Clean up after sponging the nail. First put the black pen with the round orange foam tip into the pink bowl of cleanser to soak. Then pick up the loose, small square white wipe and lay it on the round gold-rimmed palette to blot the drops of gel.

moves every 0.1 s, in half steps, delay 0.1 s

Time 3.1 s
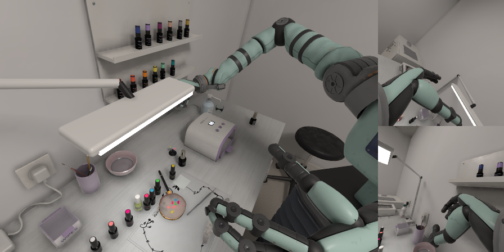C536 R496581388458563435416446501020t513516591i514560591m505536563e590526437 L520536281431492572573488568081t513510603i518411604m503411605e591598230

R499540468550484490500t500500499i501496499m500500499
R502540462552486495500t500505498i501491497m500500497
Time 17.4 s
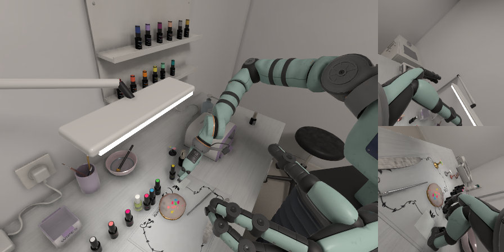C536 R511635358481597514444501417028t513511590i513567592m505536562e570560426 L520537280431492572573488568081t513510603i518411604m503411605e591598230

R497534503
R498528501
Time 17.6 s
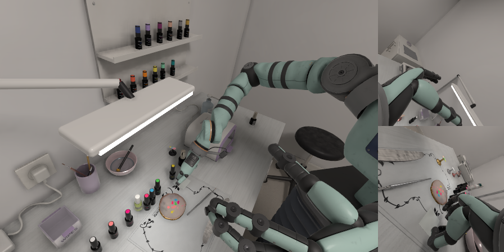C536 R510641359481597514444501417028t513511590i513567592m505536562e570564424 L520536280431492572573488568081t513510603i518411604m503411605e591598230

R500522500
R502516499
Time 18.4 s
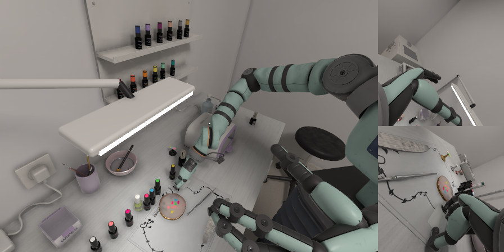C536 R510647359480597514444500417028t513511590i513567590m505536562e570568422 L520536280431492572573488568081t513510603i518411604m503411605e591598230

hold
Rt501502501i500498502
Rt501508500i501493501
Rt502512500i501489501
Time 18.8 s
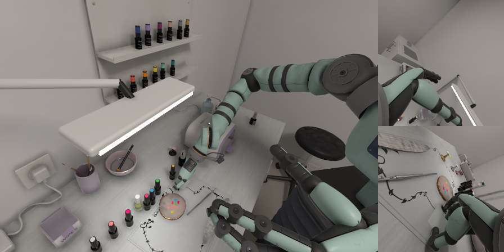C536 R509647359480597514444500417028t513512590i513567590m505536562e569568422 L520536280431492572573488568081t513510603i518411604m503411605e591598230

Ri501489501
Ri501489501
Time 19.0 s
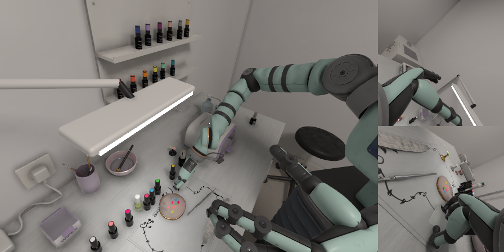C536 R509647359480597514444500417021t512517590i514563590m505536562e569568422 L520537280431492572573488568081t513510603i518411604m503411605e591598230

Rt502505500i501491501
Rt501504501i500497502
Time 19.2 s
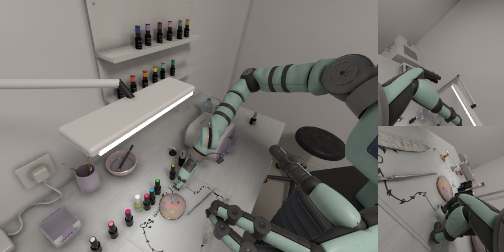C536 R509647359480597514444500417014t513521590i514558590m505536562e569568422 L520537280431492572573488568081t513510603i518411604m503411605e591598230

Rt501505501i500497502
Rt501501500i501496500m500500499
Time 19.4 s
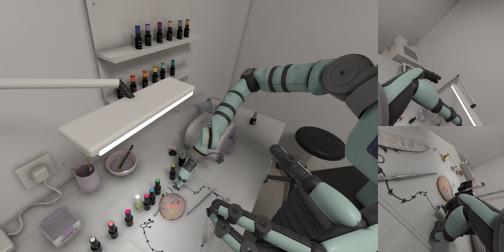C536 R509648359480597514444500417008t513524589i515552590m505536562e569568422 L520536280431492572573488568081t513510603i518411604m503411605e591598230

Rt502506497i502489496m500500498
Rt502512494i503485493m500500497
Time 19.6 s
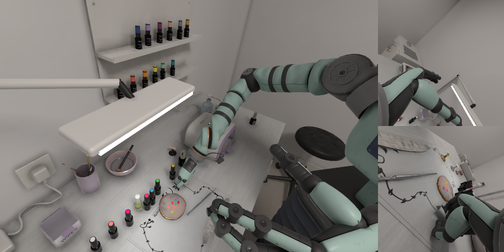C536 R509648359480597514444500417005t513527589i515551590m505536562e569568422 L520536280431492572573488568081t513510603i518411604m503411605e591598230

Ri502487495m500500497
Rt502508498i501493499m500500497
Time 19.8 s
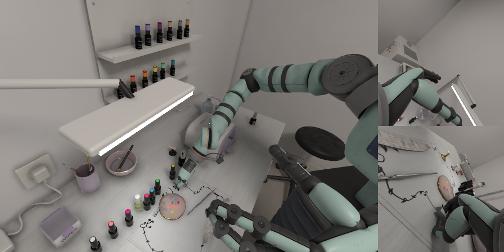C536 R509648359480597514444500417000t514530586i517543586m505536560e569568422 L520537280431492572573488568081t513510603i518411604m503411605e591598230

R503500501t502505500i501495501m500500497
R503496501t501502501i500497502
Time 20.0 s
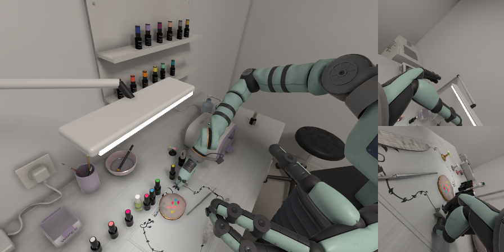C536 R509648359480597514444500417000t514531587i517543587m505536558e569568422 L520536280431492572573488568081t513510603i518411604m503411605e591598230

R504488500t501498502i499500503m500500497
R504478500t500497502i498502503
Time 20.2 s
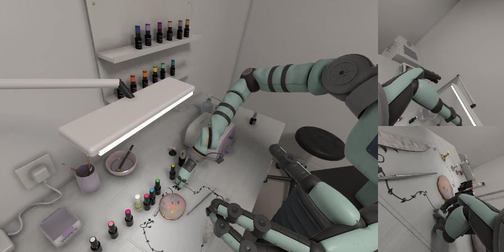C536 R509648359480597514444500417000t514531588i518542588m505536556e569568422 L520536280431492572573488568081t513510603i518411604m503411605e591598230

R501464497t500499502i499501502m500501501
R501456491t500500501m500501503
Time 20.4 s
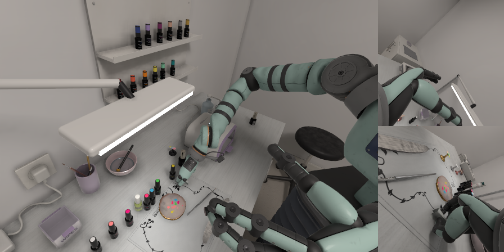C536 R509646359480597514444501417000t515530589i516543591m505536554e570566423 L520537281431492572573488568081t513510603i518411604m503411605e591598230

R496466469m500500505
R488482444i500499500
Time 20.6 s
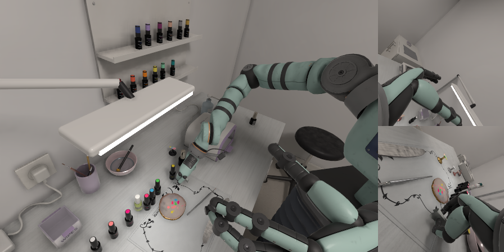C536 R509641359480597514444501417000t515529590i516544592m505537556e569564424 L520536281431492572573488568081t513510603i518411604m503411605e591598230

R483492433m500500503
R482496432m500500502
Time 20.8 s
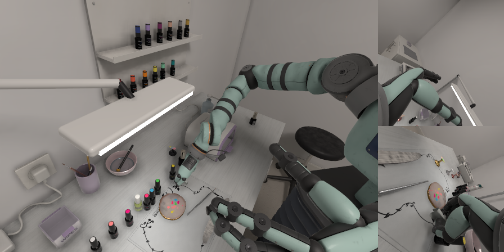C536 R508640353480597514444501417000t515529590i516544592m505536559e567566421 L520536280431492572573488568081t513510603i518411604m503411605e591598230

R484496431
R486496436m500500501
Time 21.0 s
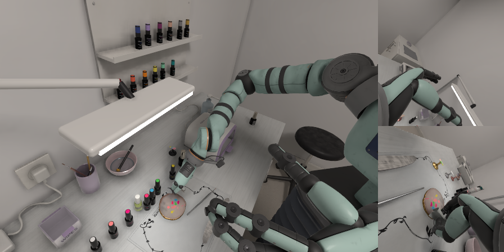C536 R506639346481597514444501417000t515529590i516543592m505536560e563569417 L520536280431492572573488568081t513510603i518411604m503411605e591598230

R491500454
R497504471
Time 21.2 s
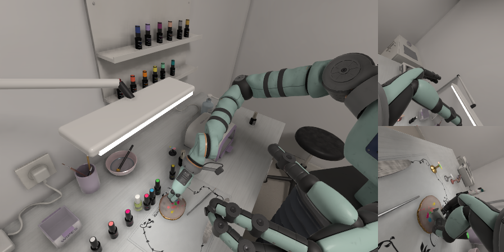C536 R504639339481597514444501417000t515529590i516543592m505536561e560572412 L520536280431492572573488568081t513510603i518411604m503411605e591598230

hold
R501498497m500500501
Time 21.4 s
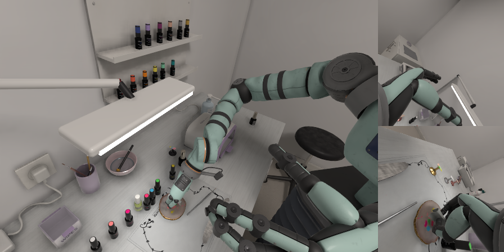C536 R503640336481597514444501417000t515529590i516543592m506536561e559574409 L520536280431492572573488568081t513510603i518411604m503411605e591598230

hold
hold
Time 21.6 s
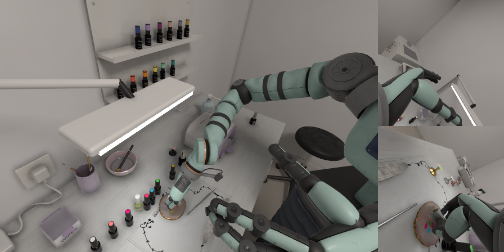C536 R503640335480597514444501417000t515529590i516543592m506536561e559574409 L520536280431492572573488568081t513510603i518411604m503411605e591598230

R502504499
R502510499
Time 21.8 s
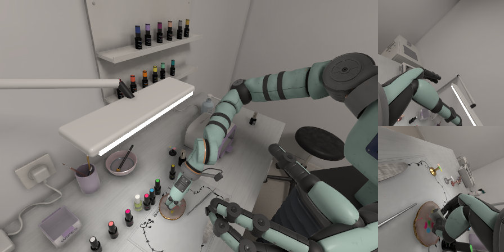C536 R503641335480597514444501417000t515529590i516543592m506536561e559574409 L520536280431492572573488568081t513510603i518411604m503411605e591598230

R502514499
R502516499
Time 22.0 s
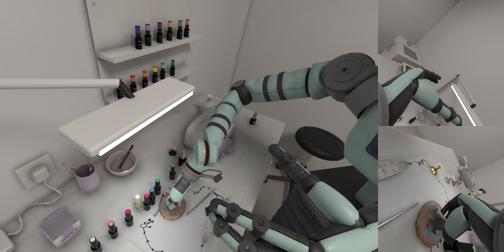C536 R503642335480597514444501417000t515529590i516543592m506536561e559575408 L520536280431492572573488568081t513510603i518411604m503411605e591598230

R502512499
R502506499
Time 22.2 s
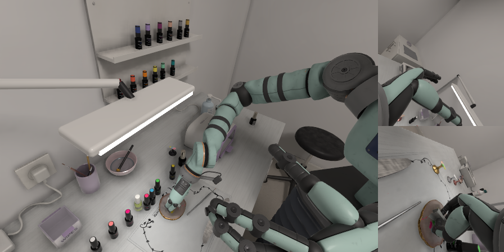C536 R503644335481597514444501417000t515529590i516543592m506536561e559576408 L520536280431492572573488568081t513510603i518411604m503411605e591598230

Rt499496501i499505501
Rt499488502i498516501
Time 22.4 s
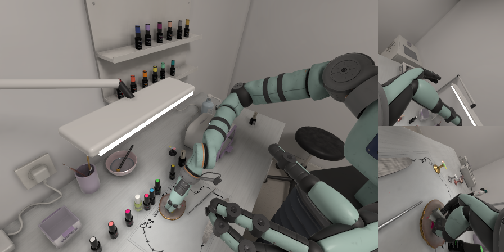C536 R503645335481597514444501417000t515529590i516543592m506536561e560577408 L520536280431492572573488568081t513510603i518411604m503411605e591598230

Rt498483500i497523499m500500501
Rt498487500i498518499
